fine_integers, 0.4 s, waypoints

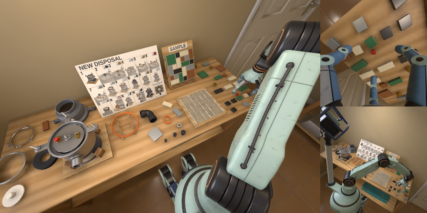R 294 -502 61, 1 0 -100, 87 49 1, 109, tips 0 -63 146, 54 31 147, -54 31 146. Base. Camera 42 180 637, 50 -23 -83, -42 -91 0
29388,-50227,6114,15754,27090,93,10898,0,-6270,14647,5413,3115,14658,-5407,3096,14641,0,0,0

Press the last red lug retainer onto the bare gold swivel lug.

31773,-48570,5681,14947,27064,1180,10963,0,-6321,14644,5372,3098,14692,-5371,3079,14675,-3,-1,0
